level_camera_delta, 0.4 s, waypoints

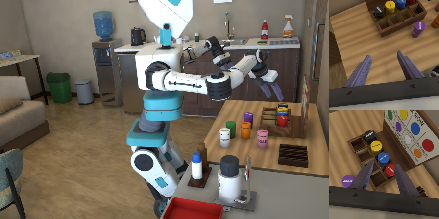R 485 470 1325, 49 82 29, 52 -1 -85, 57. L 371 464 1637, 45 82 -36, -62 0 -79, 70. Base. Camera 1459, -3 35 94, 100 8 0

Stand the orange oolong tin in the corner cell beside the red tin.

R435488424500510501503 L495513398499512500503
